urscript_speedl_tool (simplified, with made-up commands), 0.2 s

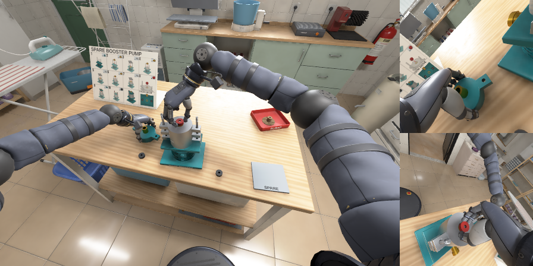R -71 379 405, 0 100 0, -90 0 -43, 24, tips 15 27 125, 24 66 126, 7 66 126, -10 40 66, -21 39 60. L -259 565 512, 0 100 0, -46 0 -89, 83, tips 15 0 124, 21 -97 125, 4 -98 125, -12 -94 122, -28 -93 108. Base. Head -6 48. Camera 587, 0 74 67, 100 0 0

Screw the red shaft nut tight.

right: speedl(in_tool([0.004, 0.003, -0.003, -0.03, 0.01, -1.70]), a=5)
right: rq_move(236)
right: set_thumb([-0.004, -0.012, 0.001])
right: set_index([0.000, -0.023, 0.000])
right: set_middle([0.000, -0.019, 0.000])
right: set_ring([0.000, 0.000, 0.000])
right: set_little([0.000, 0.000, 0.000])
left: speedl(in_tool([0.000, 0.000, 0.000, 0.00, 0.00, 0.00]), a=5)
left: rq_move(75)
left: set_thumb([0.000, 0.000, 0.000])
left: set_index([0.000, 0.000, 0.000])
left: set_middle([0.000, 0.000, 0.000])
left: set_ring([0.000, 0.000, 0.000])
left: set_little([0.000, 0.000, 0.000])
set_base([0.000, 0.000, 0.00])
set_head([0.00, 0.00])
